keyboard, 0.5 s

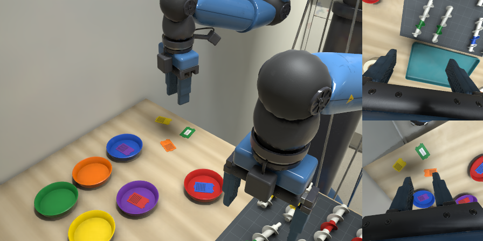R -5 466 688, 0 100 1, 56 1 -83, 38. L 122 422 313, 0 100 0, 80 0 -60, 94. Camera 1400, 0 62 78, 100 -1 0

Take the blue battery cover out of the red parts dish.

R> d34 f35 s106 e20 L> d1 f2 s3
